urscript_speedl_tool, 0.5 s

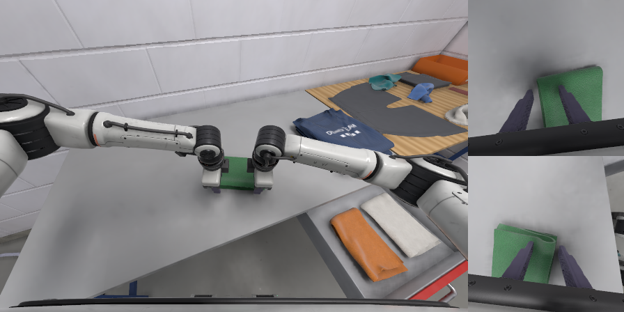R 85 493 310, 2 98 21, -5 21 -98, 54. L -59 497 316, 0 98 20, 5 -20 98, 55. Base. Head 0 48. Camera 1326, 0 74 67, 100 0 0

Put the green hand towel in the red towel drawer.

speedl(in_tool([0.000, 0.002, 0.008, 0.00, 0.00, 0.00]), a=5) # right
rq_move(148) # right
speedl(in_tool([0.001, -0.001, 0.008, 0.00, 0.00, 0.00]), a=5) # left
rq_move(146) # left
set_base([0.000, 0.000, 0.000])
set_head([0.00, 0.00])
